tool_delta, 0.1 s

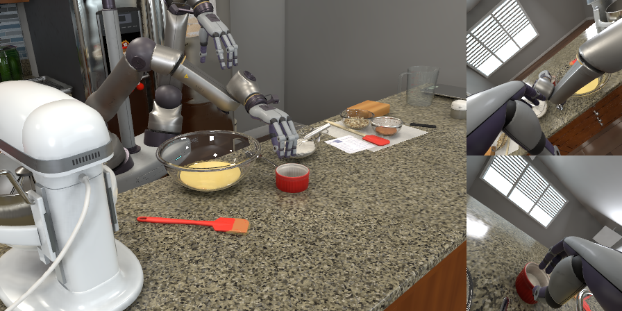R 124 462 1096, 19 90 -38, 44 -43 -79, 34, tips 17 26 137, 25 76 138, 5 77 137, -14 77 134. L -70 266 1389, 0 100 0, -62 0 78, 106, tips 17 12 136, 28 -115 137, 5 -116 138, -18 -116 134. Camera 542, -1 39 92, 100 4 0

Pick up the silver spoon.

R501497478506502486501t500499500i500501500m500499500r500500500 L500500500
